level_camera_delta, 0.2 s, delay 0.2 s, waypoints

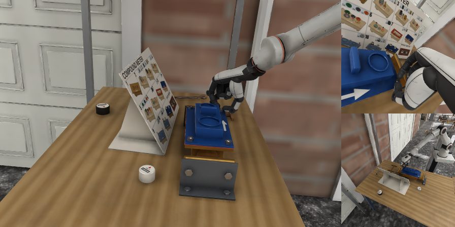R 207 405 980, -5 100 6, -68 -8 73, 0, tips 22 53 155, 25 85 157, 9 63 90, -15 61 79, -31 59 72. Base. Camera 516, 2 40 92, 100 -6 0

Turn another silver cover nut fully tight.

R501501501500501500501t499499500i500500500m500500500r500500500l501499501 B500500500
